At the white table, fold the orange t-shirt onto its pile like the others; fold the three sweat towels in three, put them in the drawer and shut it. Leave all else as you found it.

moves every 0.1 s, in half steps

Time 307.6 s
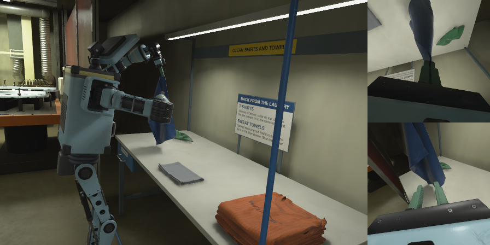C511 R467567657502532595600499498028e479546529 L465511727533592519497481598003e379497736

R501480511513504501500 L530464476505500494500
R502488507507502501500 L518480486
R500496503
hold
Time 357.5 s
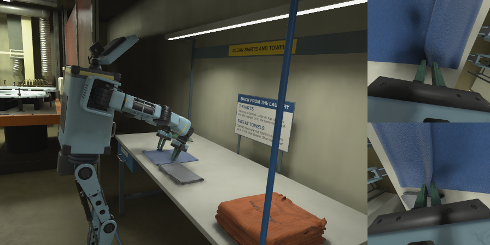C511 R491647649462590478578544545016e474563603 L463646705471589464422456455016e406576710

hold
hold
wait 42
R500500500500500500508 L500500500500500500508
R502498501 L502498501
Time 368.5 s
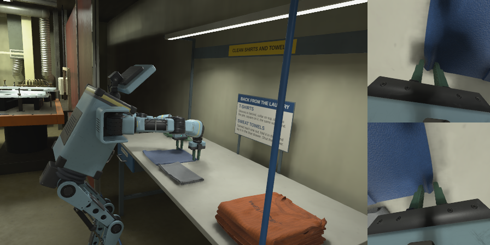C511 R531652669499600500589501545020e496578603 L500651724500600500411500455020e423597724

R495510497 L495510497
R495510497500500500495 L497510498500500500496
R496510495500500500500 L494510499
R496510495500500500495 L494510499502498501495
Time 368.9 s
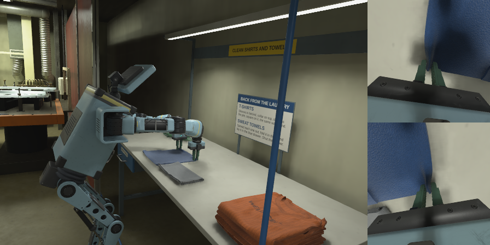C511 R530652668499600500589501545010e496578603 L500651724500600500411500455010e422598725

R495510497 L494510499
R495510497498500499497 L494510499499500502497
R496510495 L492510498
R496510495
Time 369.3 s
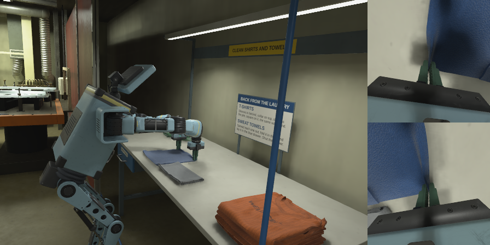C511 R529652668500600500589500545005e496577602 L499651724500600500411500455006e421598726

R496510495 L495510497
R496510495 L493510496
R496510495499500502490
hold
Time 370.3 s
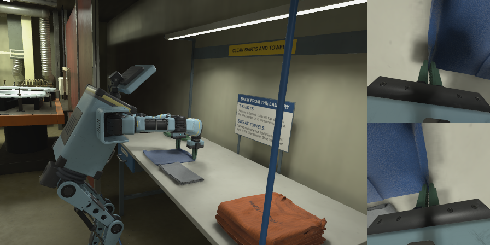C511 R528648667498600499589503545004e497576600 L497648723498600499411498455006e421598728

R486448492497500505500 L488448493497500505500
R481446489 L480448491
R476448486 L475448487
R467448481501500498500e508456463 L468450483501500498500
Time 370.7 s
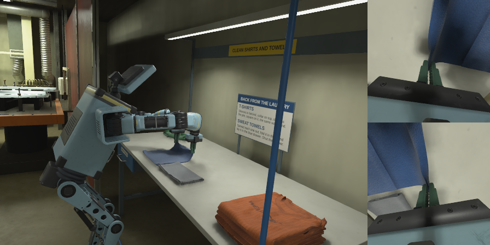C511 R523637665496600498589504545004e498569596 L493636721497600498411496455006e419595731

R459452478503500495500 L459452478502500497500e468488542
R454458475503500495500 L451460473503500495500e463476550
R452466474504500493500 L451466473502500492500e462470549
R452474474503500490500 L451478473502500492500e460476544
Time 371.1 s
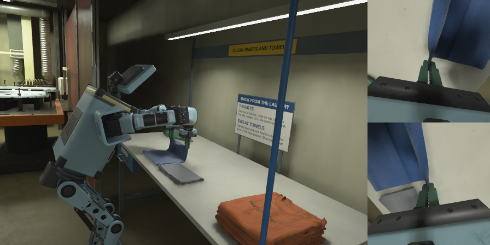C511 R513628659502600501589498545004e499560586 L483628716502600501411503454006e412591741

R454480475503500490500 L451482473503500490500e465488535
R454484475505500491500 L451486473505500491500
R454488475506500490500 L452488474505500491500
R458492477505500491500 L459490476502500492500
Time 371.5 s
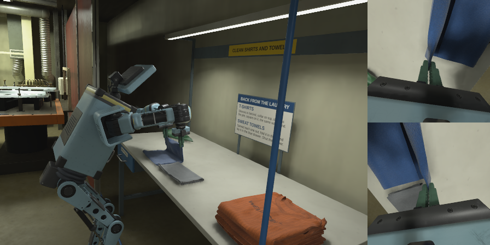C511 R503625654509599505589489545004e499556577 L473624710510599505412511455006e405590747

R463496480504500493500 L463496480501500494500
R479498488 L478500490502500497500
L493500496
L501500498
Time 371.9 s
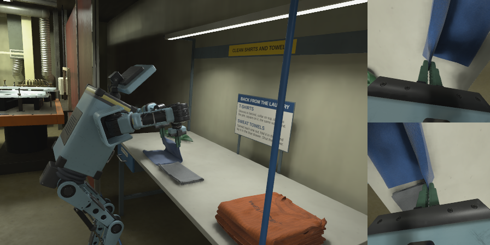C511 R499624652511599506589487544004e499554574 L469624708512599507412514455006e402591749

hold
hold
R499502502 L500502500
Re498494503 Le497496501
R500502500e498488503 Le496492500
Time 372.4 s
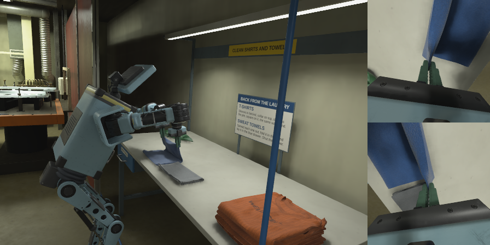C511 R499625652511599506589487545004e499554574 L469624708512599506412513455006e402590749

Re498486503 Le492488498
R500504500e498488503 L500504500e490486497
Re497484505 Le490482497
Re497482505 Le490480494
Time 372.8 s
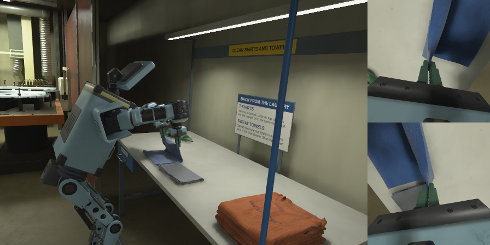C511 R499625652511599506589487544004e499551575 L469625708512599506412513455006e401587748

Re494478506 Le488474493
Re493476508 Le486470492
R500506500e492476509 L498506499e487470490
Re489474510 Le487470487
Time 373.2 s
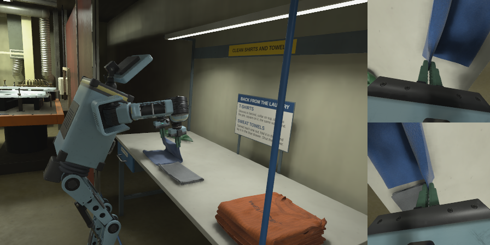C511 R499625652511599506589487545004e497546577 L469625708512599507412514455006e398581747

Re488474509 Le486468485
Re485474510 Le485464482
R498502499e482474510 L498502499e486462480
Re478476510 Le484464479
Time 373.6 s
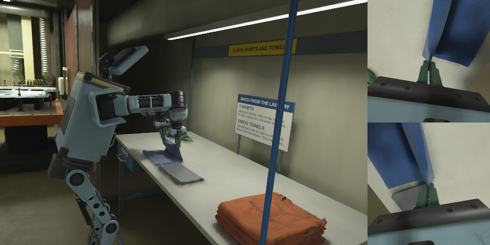C511 R499625652511599506589487545004e494540579 L470625708512599507412514455006e395573743

Re478480510 L498502499e485466477
R500500500e476482509 L500500500e488468477
Re477484507 Le490474478
R500498500e481488505 L500498500e492480482
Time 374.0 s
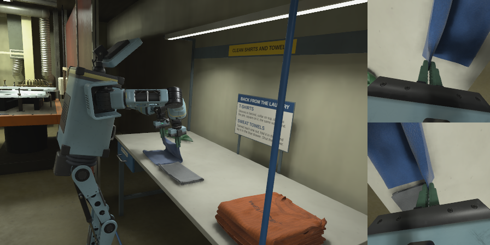C511 R499625652512599506589487545004e489535581 L470624708512599507412514455006e392566738

Re484492504 Le494484487
R502496501501500498500 L500496500
Re493494500 Le496492495
hold
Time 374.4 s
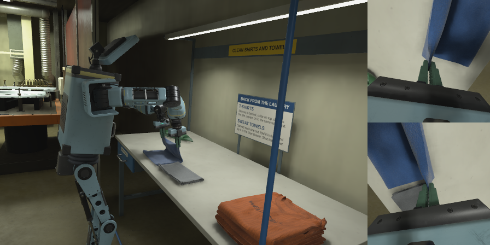C511 R499625652511599506589487545004e486535582 L469625708511599506412513455006e392564736

hold
hold
R500498500
hold
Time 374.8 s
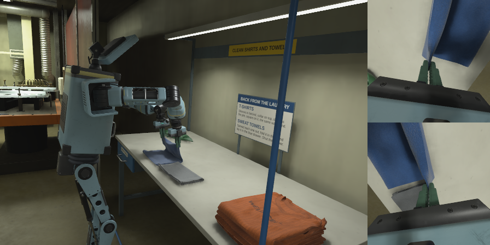C511 R499625652512599506589487545004e486534582 L469625708512599506412513455006e391564736

hold
R488500493502500497500 L488500493500500496500
R472502484504500493500 L472502484500502493500
R461506479505500491500 L459506478502502489500
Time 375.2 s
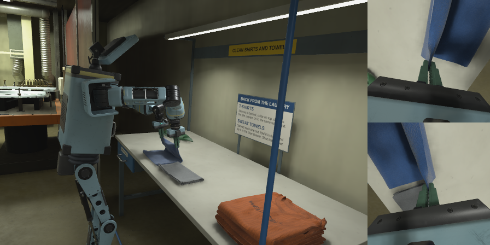C511 R497625651514599507588484544004e486533580 L467625707514599506412516455006e389565737

R456508476504500489500 L456508476501502487500
R454514475504500489500 L455514474501502487500
R452520474507500488500 L455518474501502487500
R454524473507500488500 L454522473501502487500
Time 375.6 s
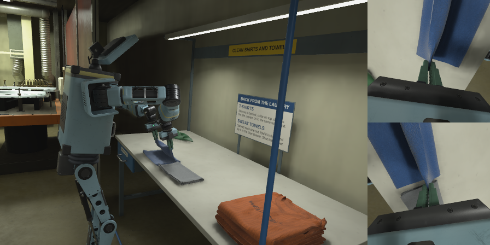C511 R487628646522597511586475544004e487533577 L457628702524597507413525456006e380568742

R454528475507500488500 L454526475503500488500
R458534477507500488500e502546485 L458534477504500489500e468520507
R459540478506500490500e501556487 L461540479504500489500
R465542481506500490500 L465540481506500490500e470534496
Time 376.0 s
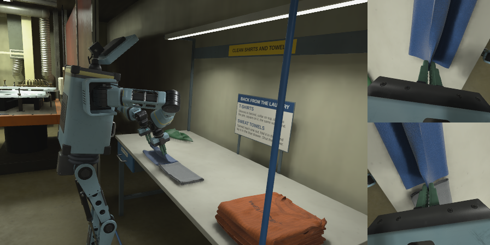C511 R477636640530594515584466542004e487541574 L448635697533594510416534457006e372573743

R470542484504500489500 L471538483506500490500e465546489
R473540486504500489500 L475538487505500491500e463550485
R480534491506500490500 L480534491503500490500e464546483
R487522495 L487522495e476530490
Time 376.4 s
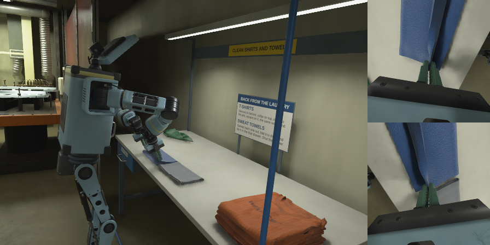C511 R471644638537591519581459541004e486550575 L442644694539591514419541459006e365583740

L495508497502500497500e491512495
R500500500
hold
hold
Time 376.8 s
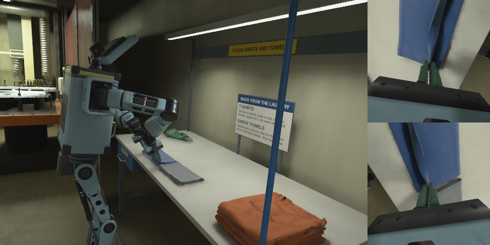C511 R471645637538591519581458541004e486551575 L441645694541590514419543459006e364585740

hold
R498498499498500503510 L497498501497500505507
R494498499494500510520 L494498499494500510518
R490498497491500515500 L490498497491500515500
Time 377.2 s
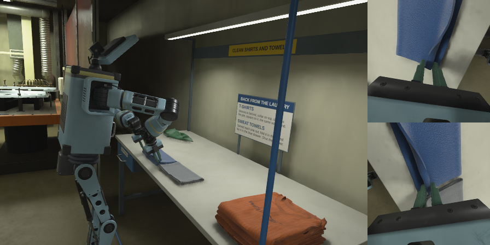C511 R470645637534592517582462542019e486550575 L441644694537592512418539458024e364584740

R488498493491500520514 L488498493487502518509
R487498490490500522500 L486498492485502521500
R483498490488500523504 L483498493484502523505
R479498488488500523500 L479498488485502521500
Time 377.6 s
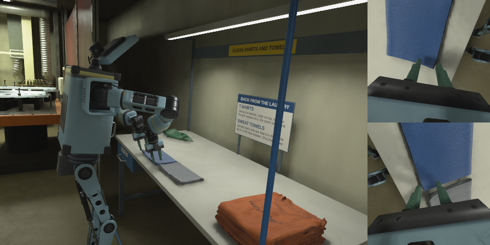C511 R467645635519598510587478544037e487547575 L438644692523597502413521456038e366582741

R478498487488500521500 L477498488486500520500
R478498487490500517500 L476498486488500516500
R478492487492500514500 L478494487493500512500
R484476488 L483478490496500507500
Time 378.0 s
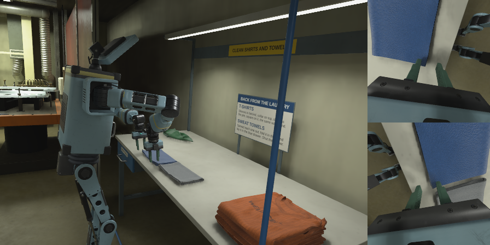C511 R462644632506600503589494545037e487546574 L433643689511599494411507455038e366582741

R490458494e502468492 L490458497
R502438501e503454490 L501438503
R512432507e503450488 L510432506
R510454506 L510454506
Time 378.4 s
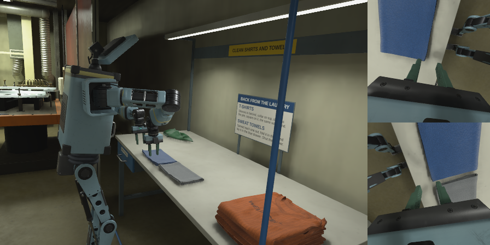C511 R462632632505600502589494545037e487538572 L432632689510599493411506455038e367577743

hold
hold
R500500500
hold
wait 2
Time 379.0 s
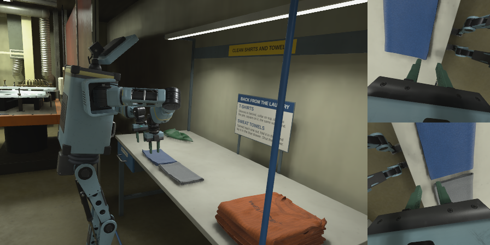C511 R462630633505600502589494545037e487536572 L433630689510599493411505455038e368577743

B500503500
B501508500
B502513500
B502517500
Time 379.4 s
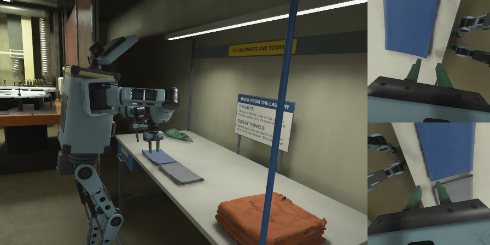C511 R461630635505600502589494545037e486536574 L432629692510599493411506455038e366577746

B502520500
B503524500
B504527500
B504530500
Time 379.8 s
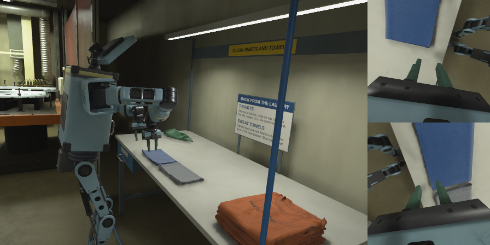C511 R457630644505600502589494545037e482536584 L428629701510599493411506455038e363577755

B504532500
B504534500
B504536500
B504538500
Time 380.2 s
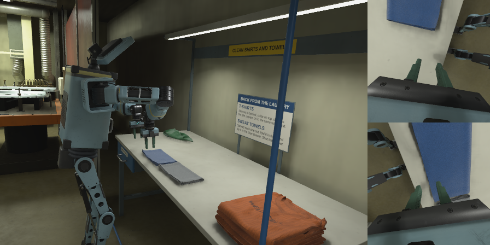C511 R451630658505600502589494545037e476536597 L422630715510599493411506455038e357577769

B505538500
B505538500
B505538500
B504537500
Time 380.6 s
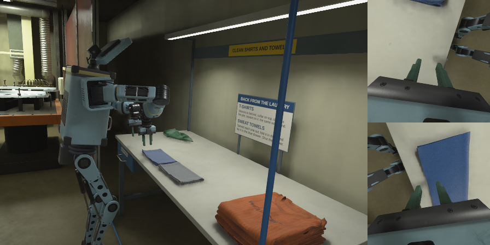C511 R445630674505600502589494545037e470536612 L416630730510599493411505455038e350577784

B504537499
B504535499
B504533500
B504531500
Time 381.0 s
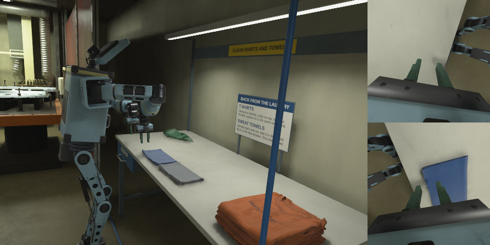C511 R439630688505600502589494545037e464536626 L409630744510599493411506455038e344577798

B504528500
B503525500
B502521500
B502517500
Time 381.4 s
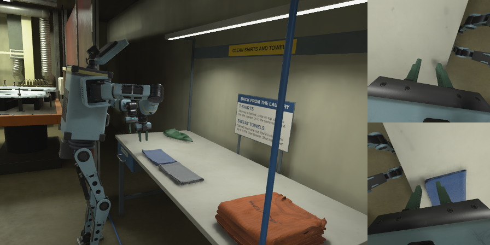C511 R434630698505600502589494545037e459536637 L405630755510599493411505455038e340577808

B502514500
B501510500
B501506500
hold
